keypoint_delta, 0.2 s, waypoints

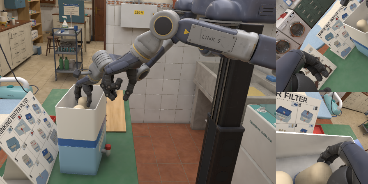R -212 454 996, 0 100 0, -72 0 70, 47, tips 15 15 124, 24 77 126, 7 77 126, -10 43 56, -22 41 51. L -36 270 646, 0 100 1, 97 0 -25, 20, tips 15 -30 124, 24 -65 126, 6 -65 126, -10 -40 66, -21 -39 59. Base. Camera 740, 2 37 93, 100 -6 0

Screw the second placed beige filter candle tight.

R501501500525499544472499453t500497500i499505500m500505500r500499505l501498505 L500500500496500501504500498t499500500i500500500m500500500l500500500 B500500500
